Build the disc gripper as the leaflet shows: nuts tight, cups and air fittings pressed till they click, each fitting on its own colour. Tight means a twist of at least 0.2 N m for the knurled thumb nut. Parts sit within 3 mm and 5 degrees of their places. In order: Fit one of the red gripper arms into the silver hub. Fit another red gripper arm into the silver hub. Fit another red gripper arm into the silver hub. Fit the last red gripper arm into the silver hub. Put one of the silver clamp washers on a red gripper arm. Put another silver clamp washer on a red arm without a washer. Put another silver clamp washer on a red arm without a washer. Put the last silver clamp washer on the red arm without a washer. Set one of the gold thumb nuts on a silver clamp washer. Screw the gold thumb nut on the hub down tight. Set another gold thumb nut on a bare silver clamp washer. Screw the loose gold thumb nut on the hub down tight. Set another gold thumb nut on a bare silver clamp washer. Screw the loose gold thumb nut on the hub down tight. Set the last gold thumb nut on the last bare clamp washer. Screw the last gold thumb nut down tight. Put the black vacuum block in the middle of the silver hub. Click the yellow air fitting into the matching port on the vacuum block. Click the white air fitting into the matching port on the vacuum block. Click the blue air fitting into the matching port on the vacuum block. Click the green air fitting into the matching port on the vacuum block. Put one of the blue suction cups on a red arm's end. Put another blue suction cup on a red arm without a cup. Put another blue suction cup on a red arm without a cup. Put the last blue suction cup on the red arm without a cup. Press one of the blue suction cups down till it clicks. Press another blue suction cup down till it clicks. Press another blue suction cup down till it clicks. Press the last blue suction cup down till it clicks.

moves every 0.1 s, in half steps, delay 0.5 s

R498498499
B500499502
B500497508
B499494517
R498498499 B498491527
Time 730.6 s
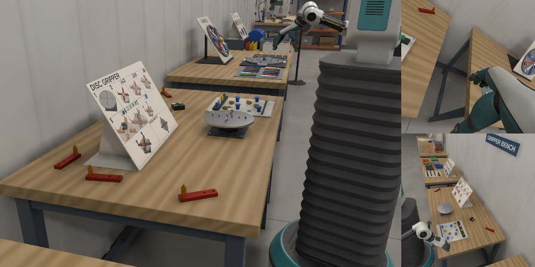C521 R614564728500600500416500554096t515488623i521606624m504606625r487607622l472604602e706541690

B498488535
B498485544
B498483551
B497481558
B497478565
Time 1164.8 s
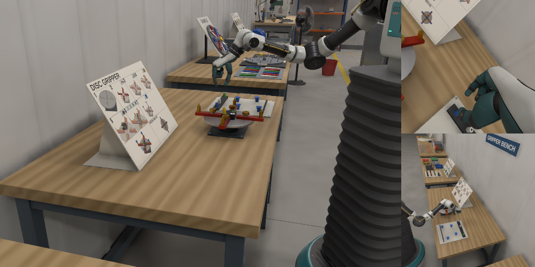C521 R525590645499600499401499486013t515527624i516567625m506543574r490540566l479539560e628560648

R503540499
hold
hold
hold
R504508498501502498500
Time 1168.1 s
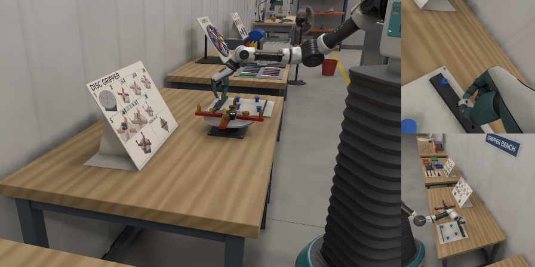C521 R525610665500600500401500487002t515533624i517558625m506543572r490540563l479539557e626557650

R502450497500498500500m500500497r500501498l500501498
R503418485502494501500
R505398460502490501500
R508404426500488500500t502509498m500501498r499501499l500501499
R512426392500486500500t502510498
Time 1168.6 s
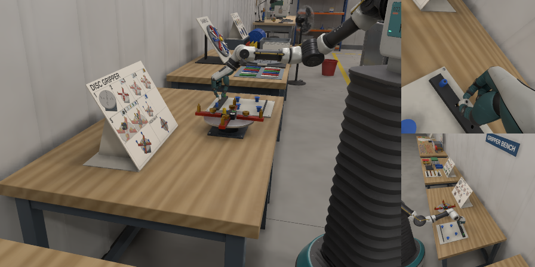C521 R525610665500600500401500487002t515533624i516557625m507544567r490541559l479540554e627557650

R512456371500486500500t502510497r500501499l500501499
R511478361499486502500r500501499
R511490358499484502500
R511496358499484502500
R511496358502484501500
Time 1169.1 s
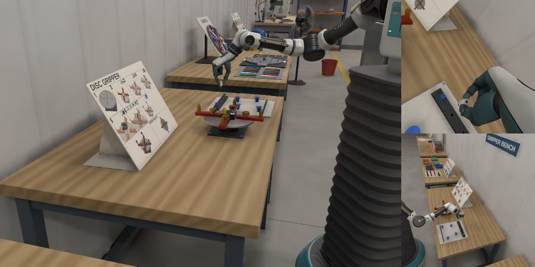C521 R526590656499600501402500480002t515533624i516557625m507544564r490542557l478541552e629552656

R512498356502484501500
R512496359502484501500
R513498357499484502500
R512504366499486502500
R511516380500490500500
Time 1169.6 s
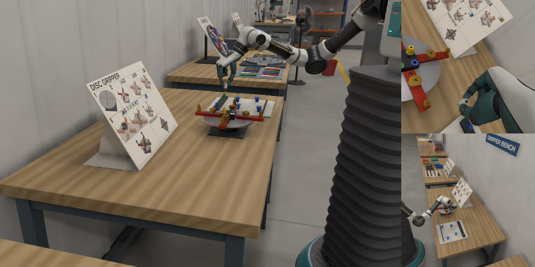C521 R529587622498600501405498468002t516534624i516558625m507545563r490543556l478542551e628564643

R508532412500492500500
R506546448
R504546479
R503524495
hold
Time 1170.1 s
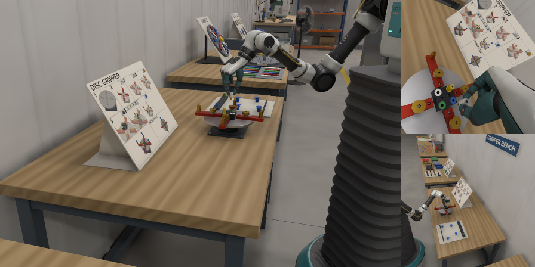C521 R532588588496600501410497456002t516534624i516558625m507545563r490543556l478542551e625576610

hold
hold
R502500497500498500500
R502502497
R503506499
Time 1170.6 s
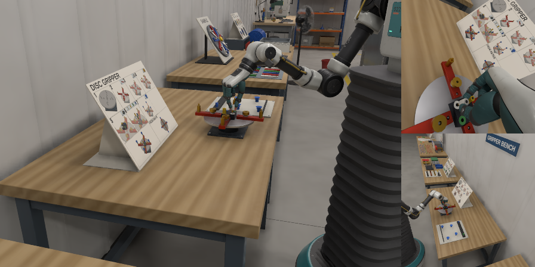C521 R533596579496600500411497454002t516534624i516558625m507545563r490543556l478542551e628578597

R503506499
R503506499
R502506497
R502508497
R501508498
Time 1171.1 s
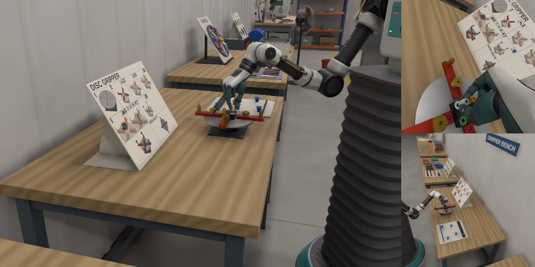C521 R533597578496600500412497453002t516534624i516558625m507545563r490543556l478542551e628578597

hold
hold
hold
R503498499t502517494i502483493m500500501r500500501
Rt504527489i505474488l500500501
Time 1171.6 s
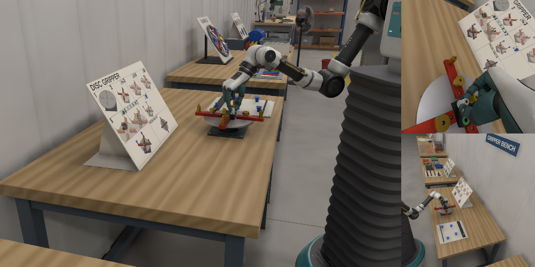C521 R533600578497600500412497453002t516534624i516558625m507545563r490543556l478542551e629579597

R502500497t504528488i506473487
R502502497i506472486m500500499r500501499l501500500
R502508497
R503514499l500500499
R503520499
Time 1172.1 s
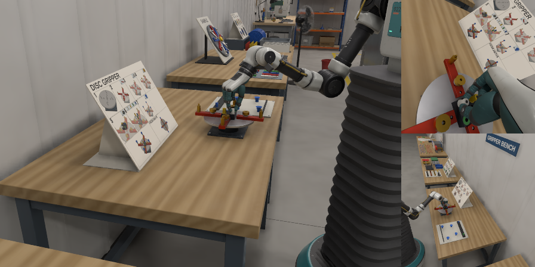C521 R533600579497600500412497453001t516534623i516557625m507545564r490542556l478542551e629579597

R503526499
R503530499
R503534499
R501534498
hold
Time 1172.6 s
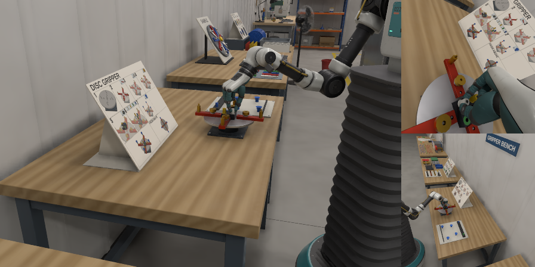C521 R533600578495600500412496453001t516535623i516557625m507545563r490543556l478542551e629579597

R503524499
R503512499
R503502499
R503494499
R503494499
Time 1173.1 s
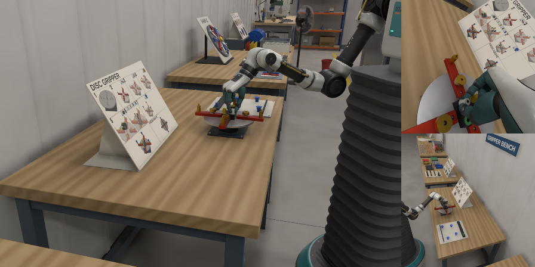C521 R533602578495600500412495453001t516535623i516556625m507545563r490543556l478542551e630579597

R503494499
hold
hold
Rt501515495i503486494
Rt500499500i500499500
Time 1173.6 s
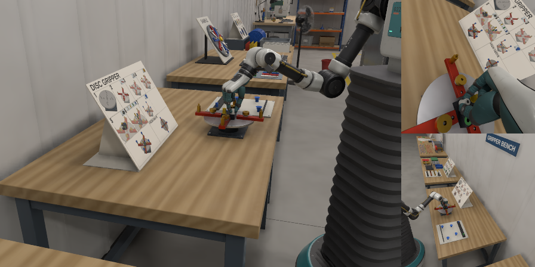C521 R533601578496600500412497453001t516534624i516556625m507545563r490543556l478542551e630579597

Rt500498500i500502500
R503492499t500496500i499504500
R503478499t500495500i499507500m500500502r500499502l500499501
R501460503t499495500i499507500m500497504r500500504l501497503
R498446521500502500500m500499507r500499504l500499504
R494440544m500500504r500497504l501499503
R491456583501504498500m500500503r500497504l500501504
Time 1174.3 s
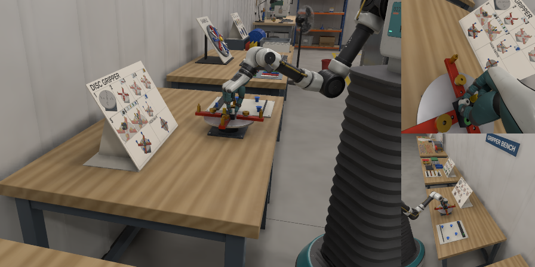C521 R533601578496600500412497453004t517532624i516558625m507545563r490543556l478542551e629579597

R486476611501506498500m499500502r500498504l501499504
R483492626499508497500r500500502l501499504
R482494628498508499500m500500502r500500502
R483496626498510499500m500500502
R485498627500510500500m500500502r500500502
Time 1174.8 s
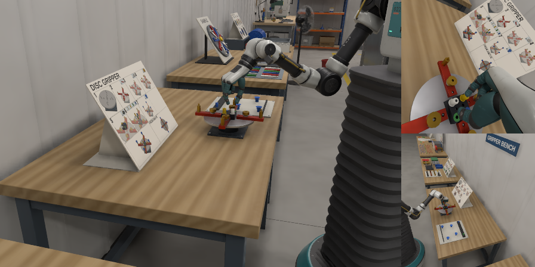C521 R532592583496600500411497454012t516527624i515566625m507543569r490541560l478540555e626577601

R483500626501510498500m500500502r500501501
R483504626501508498500m500501502
R484520621500508500500
R485538613500508500500
R490560587500508500500
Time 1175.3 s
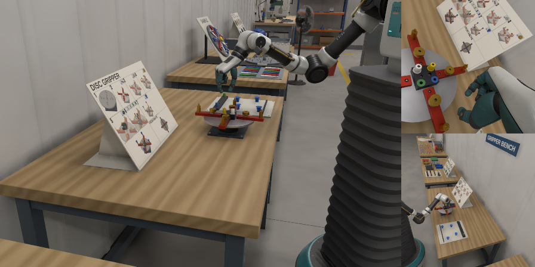C521 R527589612498600500409498460013t516527624i515567625m506543571r490540565l479539559e624569630

R493572558
R499572526
R500558507502502501500
R501534498
hold
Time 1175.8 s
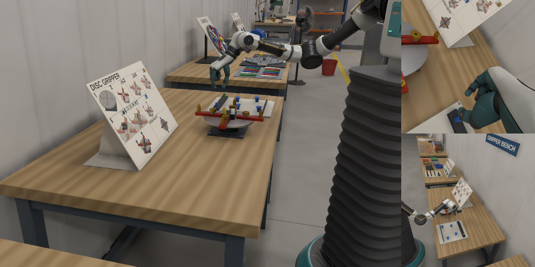C521 R522594643500600500406500466013t516527624i515567625m506543574r490540566l479539560e624558646

hold
hold
R506506499
R504516501498502499500
R503520499
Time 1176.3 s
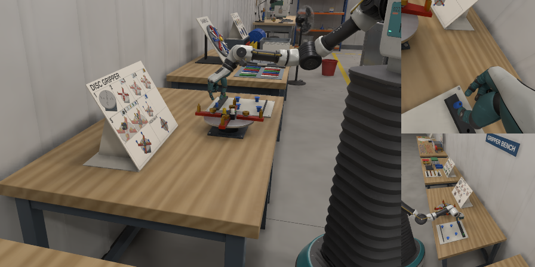C521 R521610651500600500405500469013t516527624i515567625m506543574r490540566l479539560e622559643

R501514498
R502512497
R504508498
hold
R503498499
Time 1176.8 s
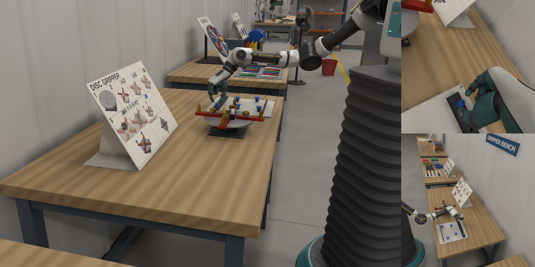C521 R521612651500600500405500470013t516527624i515567625m506543574r490540566l479539560e622560643

hold
hold
hold
R502494497t499503500i500496500
R501494496
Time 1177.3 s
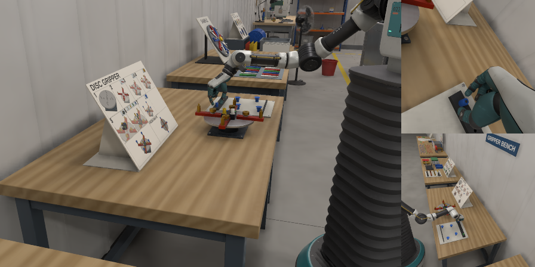C521 R521615651500600499405500470013t516527624i515567625m506543574r490540566l479539560e621560641

Ri500496500
Rt500503500i500496500
Ri500496500
Rt500503500i500496500
R503494499t500503500i501496500
R503490499i501495500
R503484499t500501500i500498499
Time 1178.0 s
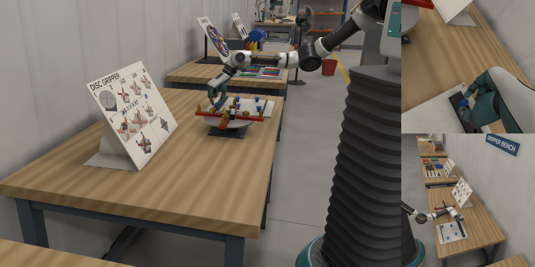C521 R521615651500600499405500470009t515529624i515563625m506543574r490540566l479539560e621560641

R502478497t501505499i501495498m500500499r500500499l500501499
R502472497t501510497i501491496m500500497r500500497l500500497
R504472498t501511497i501491497l501500497
R503478499t501511497i501490497m500500497r500500497l501500497
Rm500500497r500500497l501501497
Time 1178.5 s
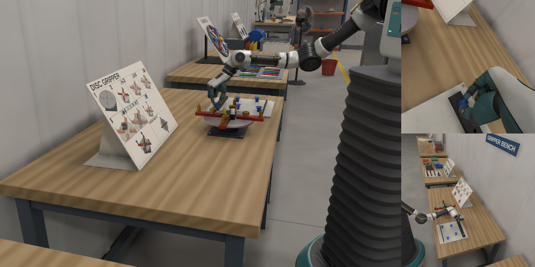C521 R521615651500600499405500470004t515532624i516559626m506543574r490540566l479539560e621560641

Rm500500497
Rm500500497r500500497l500500498
Rm500500497l500500498
R502482497m500500497r500501497l500500498
R502456497
